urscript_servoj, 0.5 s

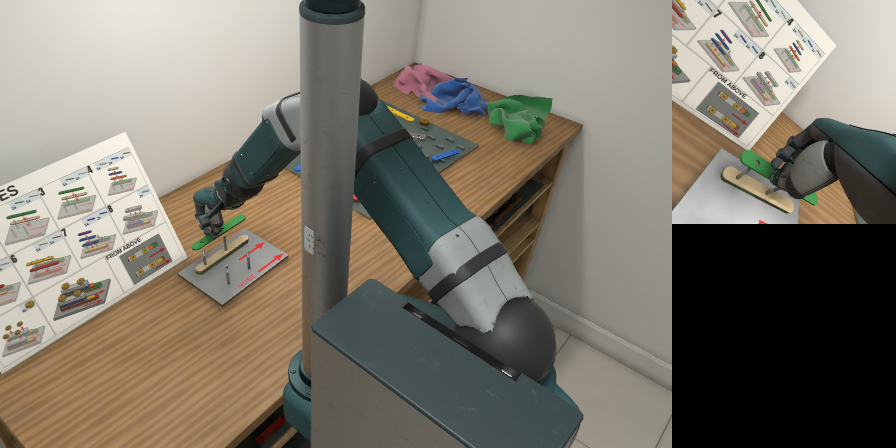R joints -82 55 85 0 -1, 140 677 98, 2 5 -100, 13 99 6, 1, tips 15 38 123, 23 54 125, 6 54 123. Torso joints 719. Base. Camera -413 -145 924, 58 50 -64, 67 -74 3
servoj([-1.4322, 0.9611, 1.4781, 0.0013, -0.0129])
rq_move(252)
set_thumb([0.015, 0.038, 0.123])
set_index([0.023, 0.054, 0.125])
set_middle([0.006, 0.054, 0.123])
set_torso([0.719])
set_base([0.000, 0.000, 0.0000])

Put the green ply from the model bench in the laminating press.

servoj([-1.4317, 0.9914, 1.4726, -0.0314, -0.0229])
rq_move(255)
set_thumb([0.016, 0.044, 0.121])
set_index([0.023, 0.050, 0.123])
set_base([0.000, 0.000, -0.0004])
